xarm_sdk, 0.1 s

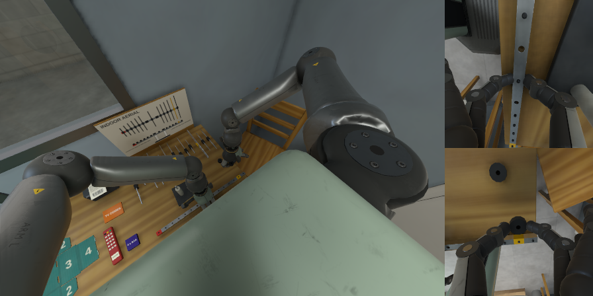R 366 -290 70, 0 -5 -100, 0 -100 5, 21, tips 0 -21 145, 23 90 138, 0 18 147, -23 90 139. L 301 -82 20, -6 -1 -100, 100 -2 -6, 9, tips 0 14 144, 23 -96 135, 0 -13 146, -23 -96 135. Base. Camera 111 -44 761, 43 -32 -84, -59 -81 0
right.set_servo_cartesian([365.9, -290.4, 69.9, 177.1, 0.0, -0.3])
right.set_gripper_position(142)
right.move_thumb(0.0, -21.0, 144.7)
right.move_index(23.0, 90.3, 138.5)
right.move_middle(0.0, 17.7, 146.6)
right.move_ring(-23.0, 90.2, 138.8)
left.set_servo_cartesian([301.0, -81.6, 20.4, -176.8, 0.6, 89.1])
left.set_gripper_position(60)
left.move_thumb(0.0, 13.9, 143.7)
left.move_index(23.0, -96.2, 134.8)
left.move_middle(0.0, -12.8, 145.6)
left.move_ring(-23.0, -96.2, 134.7)
base.move(0.0, 0.0, 0.0)

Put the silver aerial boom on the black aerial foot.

right.set_servo_cartesian([391.8, -290.1, 105.2, 177.0, 0.1, -0.3])
right.set_gripper_position(41)
right.move_thumb(0.0, -17.2, 143.6)
right.move_index(23.0, 90.4, 138.4)
right.move_middle(0.0, 10.9, 144.6)
right.move_ring(-23.0, 89.4, 138.6)
left.set_servo_cartesian([301.1, -81.9, 34.8, -176.8, 0.6, 89.1])
left.set_gripper_position(0)
left.move_thumb(0.0, -12.1, 129.6)
left.move_index(23.0, -90.8, 139.2)
left.move_middle(0.0, 25.4, 120.6)
left.move_ring(-23.0, -90.4, 139.1)
